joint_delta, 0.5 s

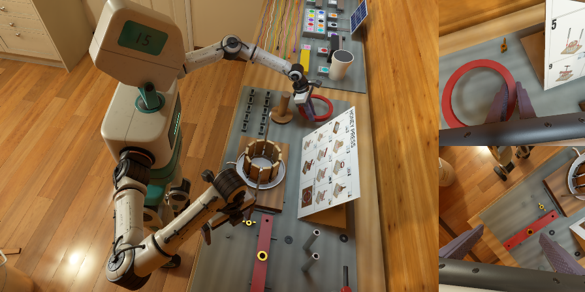R joints 136 69 -103 107 115 -113 93, 360 -360 319, 0 0 -100, 79 61 0, 128. L joints 98 34 -121 52 -63 44 -9, 724 313 89, 47 -16 -87, -33 -94 0, 19. Torso joints 398. Base. Camera 365 -685 1178, -5 58 -81, 100 9 0

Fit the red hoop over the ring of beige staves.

R500501500501500500500500 L666516464698432551693481 B500500500
